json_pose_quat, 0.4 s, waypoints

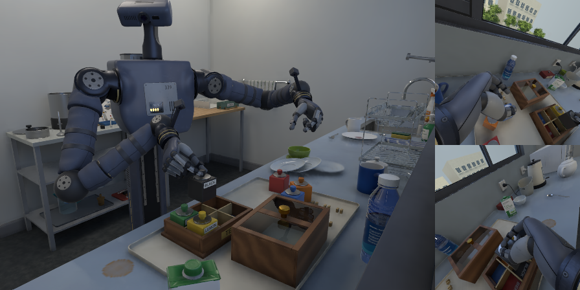R 488 -55 165, 69 50 -52, 59 -81 0, 6, tips 16 30 124, 16 58 125, 7 45 63, -10 43 56, -22 41 51. L 499 302 246, 17 -80 -58, -98 -21 0, 18, tips 15 -24 125, 15 -70 126, 6 -43 74, -10 -40 66, -21 -39 60. Base. Camera 1123 -412 431, -81 53 -26, 54 84 0
{"right": {"position": [0.488, -0.055, 0.165], "rotation": [0.153, -0.830, -0.270, -0.463], "gripper": 0.006, "thumb": [0.016, 0.030, 0.124], "index": [0.016, 0.058, 0.125], "middle": [0.007, 0.045, 0.063], "ring": [-0.010, 0.043, 0.056], "little": [-0.022, 0.041, 0.051]}, "left": {"position": [0.499, 0.302, 0.246], "rotation": [0.290, 0.691, -0.558, 0.356], "gripper": 0.018, "thumb": [0.015, -0.024, 0.125], "index": [0.015, -0.070, 0.126], "middle": [0.006, -0.043, 0.074], "ring": [-0.010, -0.040, 0.066], "little": [-0.021, -0.039, 0.060]}, "base": [0.000, 0.000, 0.000]}

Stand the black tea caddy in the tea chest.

{"right": {"position": [0.478, -0.052, 0.129], "rotation": [0.151, -0.832, -0.269, -0.461], "gripper": 0.000, "thumb": [0.016, 0.039, 0.121], "index": [0.018, 0.049, 0.122], "ring": [-0.010, 0.042, 0.056], "little": [-0.021, 0.041, 0.052]}, "left": {"middle": [0.007, -0.043, 0.074], "ring": [-0.010, -0.040, 0.065], "little": [-0.021, -0.039, 0.059]}}
